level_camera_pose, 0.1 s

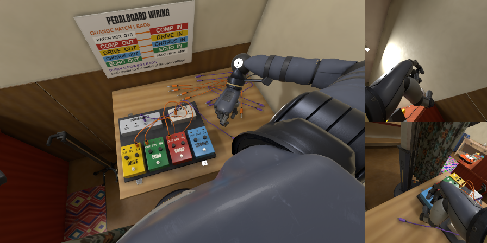R 192 571 323, 23 95 -22, -68 -1 -73, 10, tips 17 29 106, 18 65 108, 6 43 74, -10 40 66, -21 39 59. L -505 303 155, -50 51 71, 29 86 -41, 33, tips 16 -14 110, 15 -80 110, 6 -43 74, -10 -40 66, -21 -39 60. Base. Head -35 60. Camera 740, 0 87 49, 100 0 0
R548643331523595478432499427010t500500500i500500500m500500500r500500500l500500500 L374576289450551571529586459033t500500500i500500500m500500500r500500500l500500500 B500500500 E500500

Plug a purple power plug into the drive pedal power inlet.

R556652334529592474434500424010l500500499 Lr500500499
